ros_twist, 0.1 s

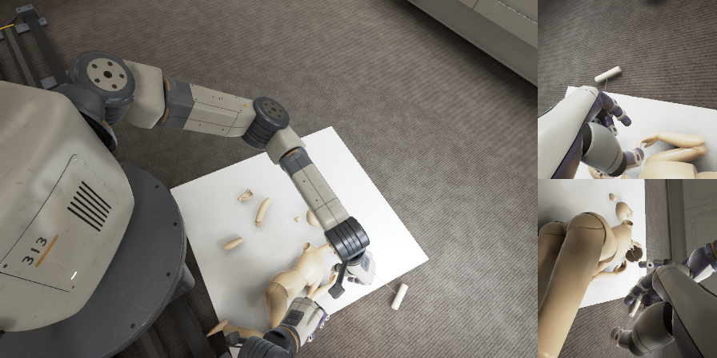R 539 -5 114, 55 -3 -83, 5 100 0, 21, tips 15 22 124, 15 73 126, 6 43 74, -10 40 66, -21 39 59. L 599 127 97, -26 3 -97, -96 11 26, 20, tips 15 -22 125, 15 -71 126, 6 -43 74, -10 -41 65, -21 -39 59. Base. Camera 428 -81 908, -9 47 -88, 97 24 3

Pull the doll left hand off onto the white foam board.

right_twist: {linear: {x: 0.039, y: -0.026, z: -0.098}, angular: {x: -0.03, y: -0.01, z: -0.03}}
right_gripper: {position: 0.021}
right_thumb: {thumb_x: 0.000, thumb_y: 0.000, thumb_z: 0.000}
right_index: {index_x: 0.000, index_y: 0.000, index_z: 0.000}
right_middle: {middle_x: 0.000, middle_y: 0.000, middle_z: 0.000}
right_ring: {ring_x: 0.000, ring_y: 0.000, ring_z: 0.000}
right_little: {little_x: 0.000, little_y: 0.000, little_z: 0.000}
left_twist: {linear: {x: 0.003, y: -0.005, z: -0.010}, angular: {x: 0.00, y: 0.00, z: 0.00}}
left_gripper: {position: 0.020}
left_thumb: {thumb_x: 0.000, thumb_y: 0.000, thumb_z: 0.000}
left_index: {index_x: 0.000, index_y: 0.000, index_z: 0.000}
left_middle: {middle_x: 0.000, middle_y: 0.000, middle_z: 0.000}
left_ring: {ring_x: 0.000, ring_y: 0.000, ring_z: 0.000}
left_little: {little_x: 0.000, little_y: 0.000, little_z: 0.000}
cmd_vel: {linear: {x: 0.000, y: 0.000}, angular: {z: 0.00}}
